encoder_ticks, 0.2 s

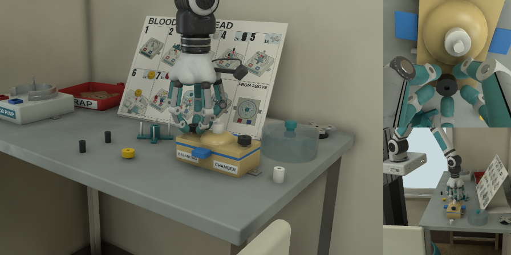R joints 13 34 111 0 34 -163, 541 -110 73, 0 0 -100, -87 49 0, 34, tips 0 -25 146, 24 -8 147, 15 20 146, -14 20 147, -23 -8 147. Torso joints 737. Base. Camera 2 -778 337, 59 75 -30, 79 -62 2
2195,2434,3316,2047,2439,191,34,0,-25,146,24,-8,147,15,20,146,-14,20,147,-23,-8,147,737,0,0,2048

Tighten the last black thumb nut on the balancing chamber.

2195,2437,3316,2047,2437,160,26,0,-21,147,19,-6,147,13,17,147,-11,15,147,-18,-6,147,737,0,0,2048
